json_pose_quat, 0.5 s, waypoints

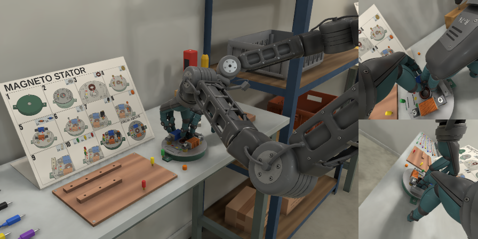R 605 65 36, 2 5 -100, 20 98 5, 86, tips 15 -4 125, 24 97 125, 6 97 125, -10 40 66. L 646 140 56, 0 -7 -100, -100 4 0, 30, tips 15 -25 125, 23 -69 126, 6 -70 126, -10 -40 65. Base. Camera 19 872 529, 59 -70 -41, -76 -65 1
{"right": {"position": [0.605, 0.065, 0.036], "rotation": [0.010, 0.101, 0.994, 0.026], "gripper": 0.086, "thumb": [0.015, -0.004, 0.125], "index": [0.024, 0.097, 0.125], "middle": [0.006, 0.097, 0.125], "ring": [-0.010, 0.040, 0.066]}, "left": {"position": [0.646, 0.140, 0.056], "rotation": [0.024, 0.693, -0.720, 0.026], "gripper": 0.030, "thumb": [0.015, -0.025, 0.125], "index": [0.023, -0.069, 0.126], "middle": [0.006, -0.070, 0.126], "ring": [-0.010, -0.040, 0.065]}, "base": [0.000, 0.000, 0.000]}

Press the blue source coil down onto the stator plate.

{"right": {"position": [0.603, 0.063, 0.021], "rotation": [0.000, 0.108, 0.994, 0.000], "gripper": 0.090, "thumb": [0.015, -0.004, 0.124], "middle": [0.002, 0.104, 0.127]}, "left": {"position": [0.645, 0.141, 0.050], "index": [0.023, -0.070, 0.126], "ring": [-0.010, -0.040, 0.066]}}
